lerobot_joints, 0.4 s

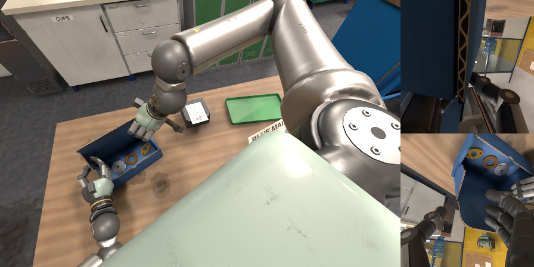R joints 93 46 -95 137 -72 -34 52, 488 -114 247, 55 22 -81, -53 83 -14, 59, tips 0 -41 145, 23 36 147, 0 36 147, -23 35 147. L joints 26 36 -94 101 72 -19 -60, 546 103 117, 98 -18 -4, 18 98 1, 0, tips 0 9 143, 23 -5 144, 0 -5 146, -23 -6 146. Torso joints 802. Base. Head -39 57. Camera 107 -45 714, 42 -34 -84, -63 -78 0
{"right_j1.pos": 93.3, "right_j2.pos": 45.8, "right_j3.pos": -95.1, "right_j4.pos": 137.2, "right_j5.pos": -72.3, "right_j6.pos": -34.0, "right_j7.pos": 51.8, "right_grip.pos": 47, "right_thumb_x.pos": 0.0, "right_thumb_y.pos": -40.8, "right_thumb_z.pos": 144.5, "right_index_x.pos": 23.0, "right_index_y.pos": 35.8, "right_index_z.pos": 146.8, "right_middle_x.pos": 0.0, "right_middle_y.pos": 35.9, "right_middle_z.pos": 146.6, "right_ring_x.pos": -23.0, "right_ring_y.pos": 35.5, "right_ring_z.pos": 146.7, "left_j1.pos": 25.6, "left_j2.pos": 35.7, "left_j3.pos": -93.8, "left_j4.pos": 101.1, "left_j5.pos": 71.8, "left_j6.pos": -19.4, "left_j7.pos": -59.9, "left_grip.pos": 0, "left_thumb_x.pos": 0.0, "left_thumb_y.pos": 9.5, "left_thumb_z.pos": 143.4, "left_index_x.pos": 23.0, "left_index_y.pos": -4.6, "left_index_z.pos": 144.5, "left_middle_x.pos": 0.0, "left_middle_y.pos": -5.4, "left_middle_z.pos": 145.7, "left_ring_x.pos": -23.0, "left_ring_y.pos": -5.7, "left_ring_z.pos": 146.1, "t1.pos": 801.6, "forward.pos": 0.0, "left.pos": 0.0, "turn_left.pos": 0.0, "pan.pos": -39.0, "tilt.pos": 57.4}

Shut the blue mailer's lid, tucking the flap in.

{"right_j1.pos": 111.9, "right_j2.pos": 31.4, "right_j3.pos": -101.9, "right_j4.pos": 120.7, "right_j5.pos": -70.8, "right_j6.pos": -3.7, "right_j7.pos": 25.8, "right_grip.pos": 47, "right_thumb_x.pos": 0.0, "right_thumb_y.pos": -39.8, "right_thumb_z.pos": 144.5, "right_index_x.pos": 23.0, "right_index_y.pos": 37.8, "right_index_z.pos": 146.7, "right_middle_x.pos": 0.0, "right_middle_y.pos": 37.9, "right_middle_z.pos": 146.6, "right_ring_x.pos": -23.0, "right_ring_y.pos": 37.4, "right_ring_z.pos": 146.6, "left_j1.pos": 25.9, "left_j2.pos": 35.7, "left_j3.pos": -94.4, "left_j4.pos": 100.2, "left_j5.pos": 71.2, "left_j6.pos": -19.7, "left_j7.pos": -58.8, "left_grip.pos": 0, "left_thumb_x.pos": 0.0, "left_thumb_y.pos": -11.1, "left_thumb_z.pos": 132.9, "left_index_x.pos": 23.0, "left_index_y.pos": 14.7, "left_index_z.pos": 132.2, "left_middle_x.pos": 0.0, "left_middle_y.pos": 5.7, "left_middle_z.pos": 140.4, "left_ring_x.pos": -23.0, "left_ring_y.pos": 5.5, "left_ring_z.pos": 141.0, "t1.pos": 806.5, "forward.pos": 0.0, "left.pos": 0.0, "turn_left.pos": 0.0, "pan.pos": -38.8, "tilt.pos": 57.4}
